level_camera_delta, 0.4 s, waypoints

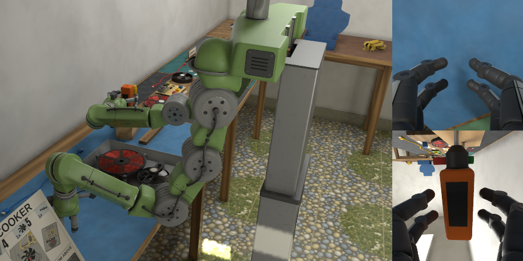R -251 752 1720, 30 9 95, -95 0 30, 64, tips 19 -40 146, 18 40 146, -18 40 146, -18 -40 146. L -341 879 1051, -12 96 26, 33 29 -90, 30, tips 19 23 147, 18 -23 147, -18 -23 146, -18 23 147. Base. Camera 925, 3 46 89, 100 -6 0

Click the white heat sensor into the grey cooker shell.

R491495436495501503501t500500500i500500500m500500500r500500500 L500500500500500500499t500499500i500500500m500500500r500499500 B500500500
